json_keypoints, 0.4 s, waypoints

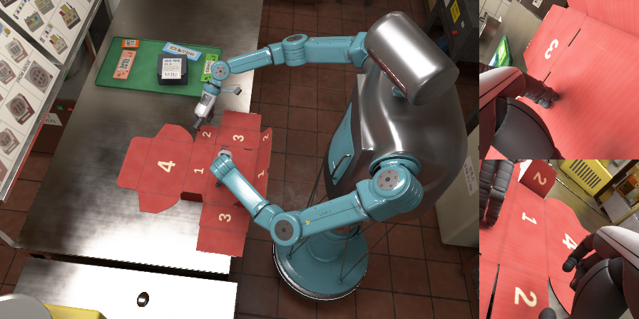R 593 -165 898, 7 14 -99, 44 89 15, 33, tips 15 14 109, 15 81 110, 6 44 74. L 504 0 865, 22 -1 -98, 3 100 -1, 96, tips 15 10 122, 21 -106 124, 3 -107 125. Base. Camera 407 751 2115, 2 -54 -84, -99 -11 4
{"right": {"points": [584.3, -181.5, 1016.3, 580.9, -188.6, 893.6, 604.2, -141.6, 901.7], "thumb": [15.4, 14.1, 109.2], "index": [15.5, 80.6, 110.2], "middle": [6.0, 43.7, 74.0]}, "left": {"points": [478.0, 2.1, 981.7, 506.1, 58.3, 864.1, 502.2, -57.6, 865.0], "thumb": [15.2, 10.4, 122.5], "index": [20.9, -105.7, 124.2], "middle": [3.5, -107.2, 125.4]}, "base": [0.0, 0.0, 0.000]}

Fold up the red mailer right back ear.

{"right": {"points": [581.3, -191.1, 975.9, 582.5, -188.9, 852.9, 605.8, -141.7, 866.0], "thumb": [15.4, 12.9, 109.3], "index": [15.5, 80.7, 110.2], "middle": [6.0, 43.7, 74.1]}, "left": {"points": [478.6, 0.4, 970.0, 505.1, 59.8, 853.6, 501.7, -56.2, 851.6], "thumb": [17.2, 6.9, 123.4], "index": [22.0, -107.4, 123.6], "middle": [4.0, -111.0, 125.5]}, "base": [0.1, -0.1, 0.000]}
